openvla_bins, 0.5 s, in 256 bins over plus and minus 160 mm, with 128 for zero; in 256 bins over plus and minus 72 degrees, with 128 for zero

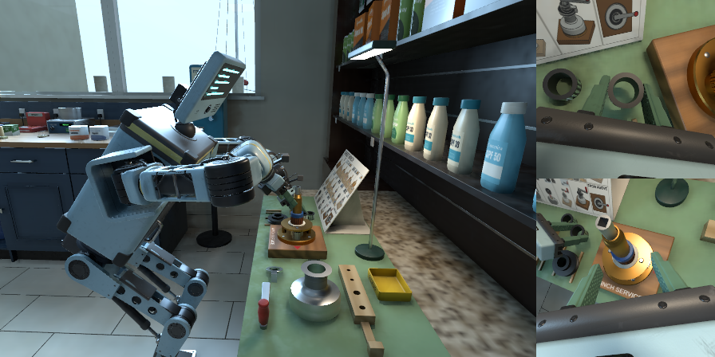R 65 71 1079, 57 64 51, 46 27 -84, 70. L 142 152 1311, 55 83 -10, -51 24 -82, 44. Base. Camera 559, 1 -96 -28

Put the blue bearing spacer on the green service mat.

126 126 133 128 128 128 162 129 133 131 128 128 128 81 128 128 128
